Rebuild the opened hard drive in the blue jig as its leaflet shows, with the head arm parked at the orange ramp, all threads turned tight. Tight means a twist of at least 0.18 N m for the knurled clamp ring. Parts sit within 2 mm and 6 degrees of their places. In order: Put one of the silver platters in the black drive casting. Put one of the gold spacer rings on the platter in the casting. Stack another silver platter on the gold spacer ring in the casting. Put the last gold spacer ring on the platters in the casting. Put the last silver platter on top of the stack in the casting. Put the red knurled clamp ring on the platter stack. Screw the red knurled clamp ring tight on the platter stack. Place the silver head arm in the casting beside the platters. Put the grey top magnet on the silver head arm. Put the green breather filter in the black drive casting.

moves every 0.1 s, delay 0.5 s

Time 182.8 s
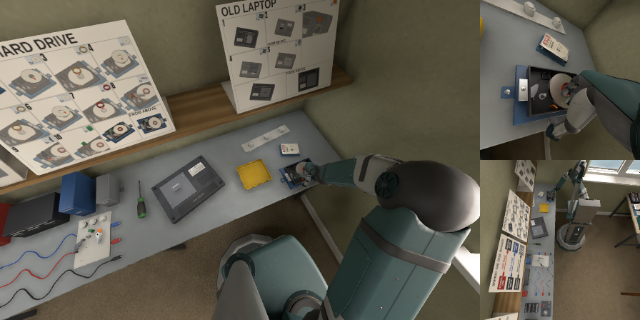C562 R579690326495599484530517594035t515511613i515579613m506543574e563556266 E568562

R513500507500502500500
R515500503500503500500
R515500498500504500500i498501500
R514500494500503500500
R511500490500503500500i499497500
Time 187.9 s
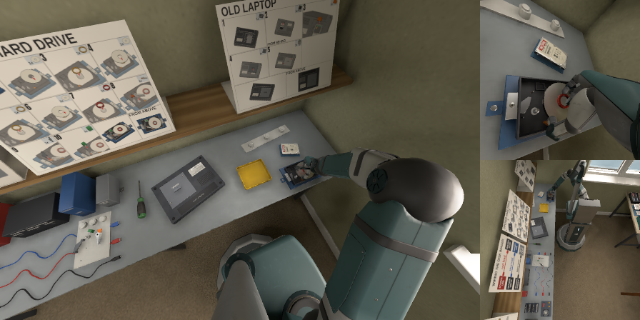C562 R581690334495598483530517594038t515511613i515586613m506543574e564559268 E568562

R510501488i500495500
R507501485500502500500
R502501483i500494500
R497501485i501494500
R492502487i501494500
R488502490499499500500
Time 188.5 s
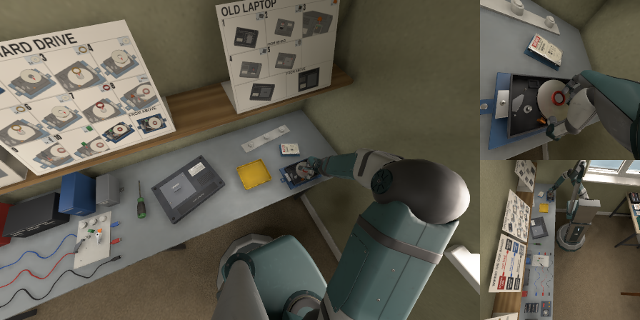C562 R586690332494599484534517593038t515511613i515585613m506543574e566559267 E568562

R486501494499497500500
R485501498499497500500i500500501
R486501503499497500500i500502500
R488500507500497500500i500503500
R491500511500497500500i500504500
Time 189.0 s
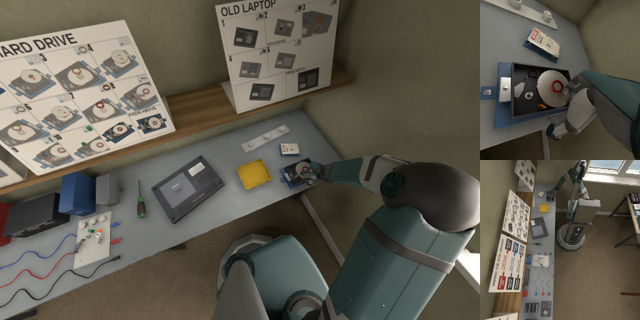C562 R585690325494599485535516592035t515511613i515579613m506543574e566557265 E568562

R494501513i500504501
R499501514i500504501
R503500514i500505501
R508500512i499506501
R511500509500502500500
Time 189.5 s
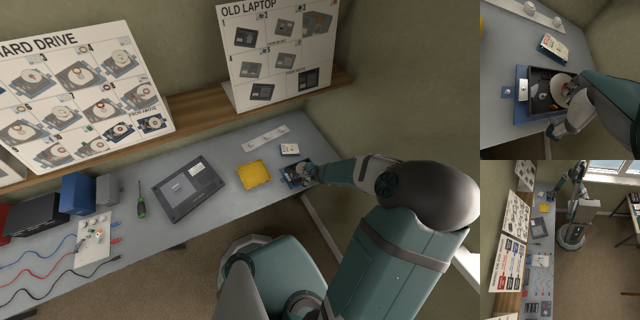C562 R579690326495599484530517594035t515511613i515579613m506543574e563557266 E568562

R514500505i498506500
R516500501500503500500
R515500496500503500500
R513500492500504500500i499499500
R510500488i500497500
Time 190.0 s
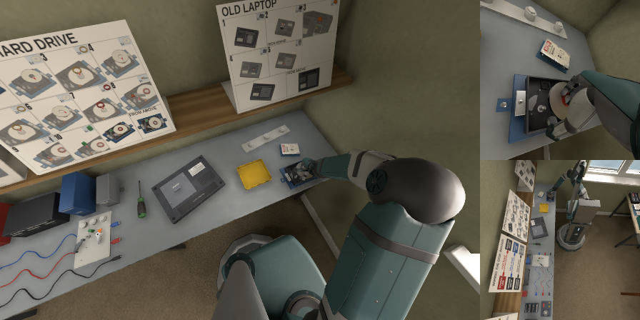C562 R579690333495599484529517594036t515511613i517581614m506543574e564559268 E568562

R505500487500502500500i500496500
R501500486i501495500
R497501486i501494500
R492501487
R488501490499498500500i501494500
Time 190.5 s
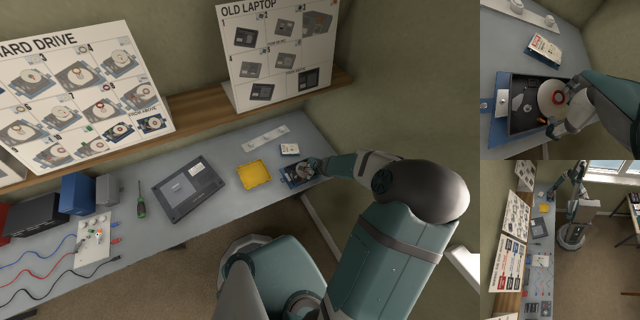C562 R586690332494599484534517593039t515511613i514587614m506543574e567559267 E568562

R485501495499497500500
R485501499499497500500
R486501503500497500500i501500500
R486501507500496500500
R489501511i501502500
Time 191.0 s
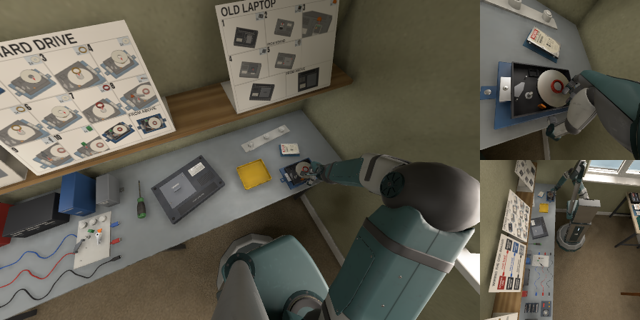C562 R585690325494599484535517592037t515511613i514583613m506543574e566557265 E568562

R494501513499498500500
R499500514i500503500
R503500514i499504501
R507500512500501500500i499504501
R511500509i498505501
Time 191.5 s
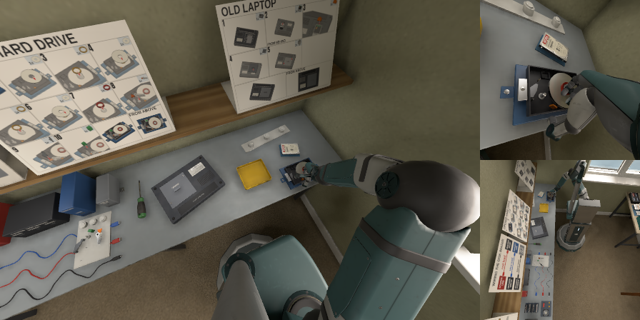C562 R579690326495599484530517594035t515511613i516579613m506543574e563557266 E568562

R514500505500503500500i498506501
R516501501i497505501
R511501498500502500500
Ri498499500
hold
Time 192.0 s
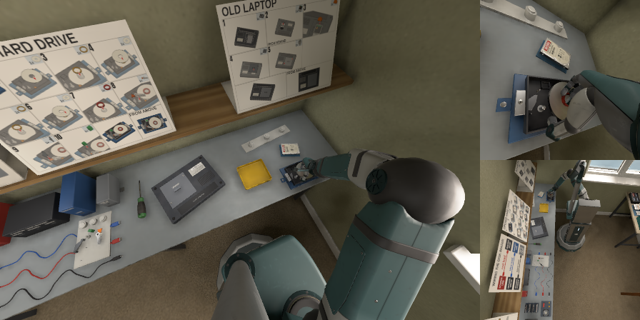C562 R579690333495598483529518594035t515511613i517579613m506543574e564559268 E568562

Ri500497499
R500500500t501505494i501497500
R501500502
R501499503501499499500
R502499505502496497500t499499503i501495500
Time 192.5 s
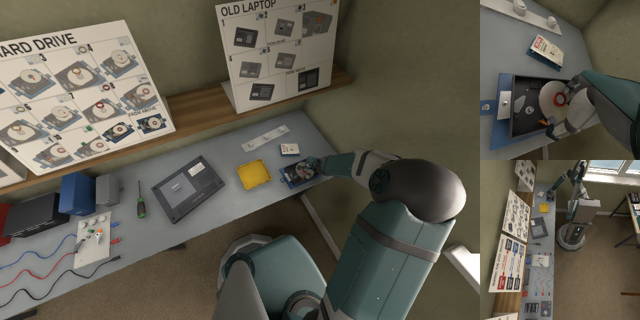C562 R584690334495598483531517593038t515511613i514586614m506543574e565560268 E568562

R502500505502493495500t500505500i502489495m500500498
R501502504503489493500t500511498i502484494m500500497
R501502502504487491500t500501497i500498495m500500501
R500502501504487490500t500501498i500499497m500500501
R500502501504487490500t500495500i499505499m500500502
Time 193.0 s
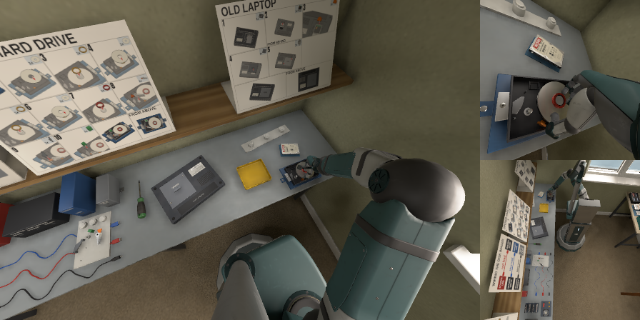C562 R584690335498599485528515595032t516516609i515581614m506543574e565560269 E568562

R500503501504487490500
R501503501504487489500
R501504501504487489500i500501500
R500504501503488490500
R500503501502491492500
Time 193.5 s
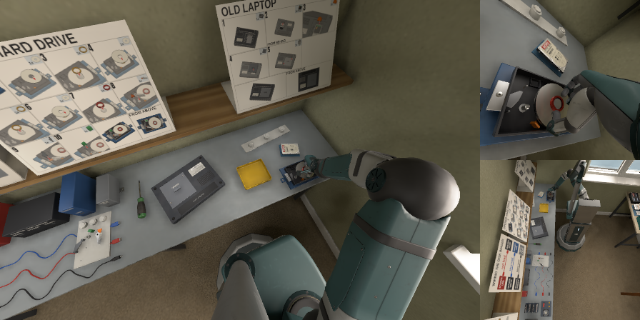C562 R585691337515599492510507599023t516520606i516573607m506543573e565561269 E568562

R501502500502495495500
hold
hold
hold
Rt501505499i501495500
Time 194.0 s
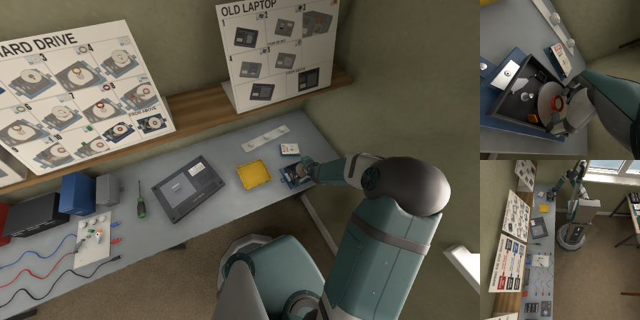C562 R586693338534594504488501599027t516518607i516576607m506543574e564563271 E568562

R499500500
Ri500495500
Rt500502500i500495500
Ri500495500
Rt500498500i501495500
Rt500501500i500497499m500500499
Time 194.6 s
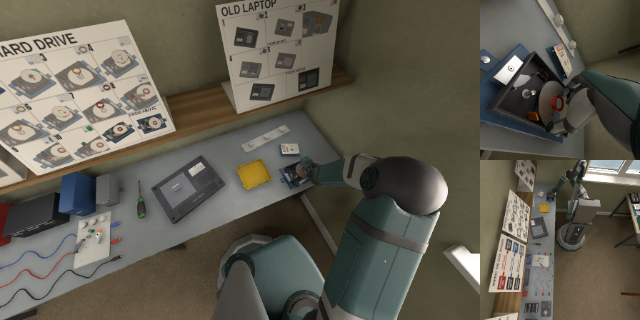C562 R586693338534594505487500599022t517521606i517572607m506543574e564563271 E568562

Rt500507498i501493497m500500497
R501500499t501513496i502488494
Rt501513495i502487493m500500497
R500500499500501501500t501515495i503484493m500500497
R500500499500503503500m500500497
R501500499500507506500m500500497
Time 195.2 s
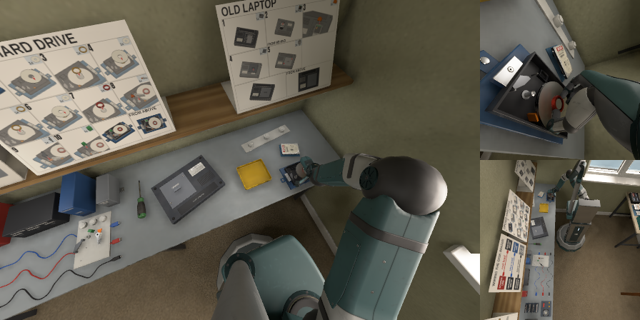C562 R586693338534594505487500599017t517523606i517567608m506543574e564563271 E568562

R501501499500511510500m500500497
R501501499500514512500
R501501499500516512500t502515494m500500497
R501501499501516512500
R501502499502516512500
